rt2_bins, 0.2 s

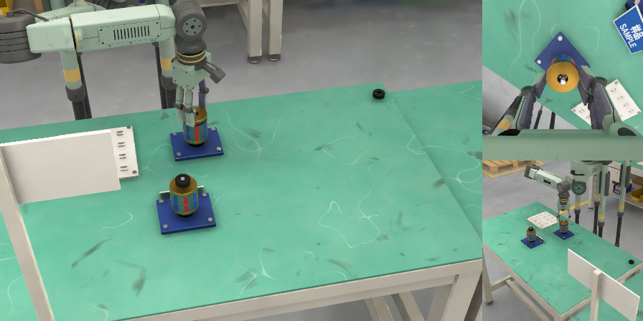R 509 157 111, 0 0 -100, 70 -71 0, 57. Base. Camera 1780 -7 1088, -73 16 -67, 22 98 0

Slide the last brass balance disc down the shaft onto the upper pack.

0 128 128 123 128 128 128 152 128 128 128
